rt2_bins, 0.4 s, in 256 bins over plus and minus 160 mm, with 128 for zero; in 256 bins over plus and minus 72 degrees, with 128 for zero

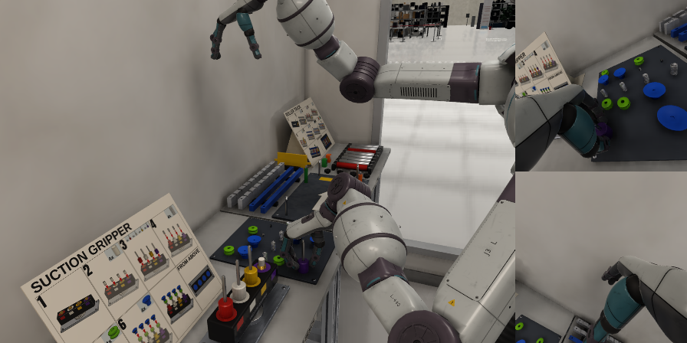R 836 -53 582, 0 0 -100, 100 0 0, 119, tips 21 -14 152, 30 130 154, 6 130 155. L 556 141 33, -1 0 -100, -94 -34 1, 25, tips 21 -33 153, 34 -80 155, 9 -79 155. Base. Camera 262 1032 670, 40 -84 -36, -91 -42 -4

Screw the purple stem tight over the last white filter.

0 128 128 128 128 128 128 0 128 128 128 128 128 128 128 128 128 128 128 135 128 128 128 240 130 108 122 127 133 125 127 137 124 128 128 128
